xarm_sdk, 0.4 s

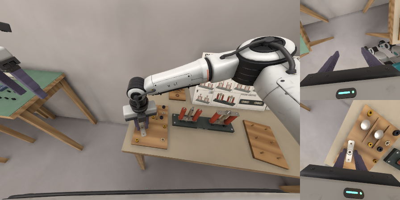R 390 35 24, 0 0 -100, 23 -97 0, 33. L 433 453 229, 0 0 -100, -22 -98 0, 92. Base. Head -1 48. Camera 148 -1 499, 67 -1 -75, -2 -100 0
right.set_servo_cartesian([389.6, 34.6, 24.0, 179.9, -0.1, 13.3])
right.set_gripper_position(218)
left.set_servo_cartesian([433.5, 453.0, 228.8, -179.9, -0.2, -12.6])
left.set_gripper_position(610)
base.move(0.0, 0.0, 0.0)
head.move(-0.9, 48.2)

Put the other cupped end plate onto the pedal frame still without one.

right.set_servo_cartesian([389.7, 34.6, 23.9, 179.9, -0.2, 13.2])
right.set_gripper_position(0)
left.set_servo_cartesian([433.6, 453.0, 228.7, -179.9, -0.2, -12.6])
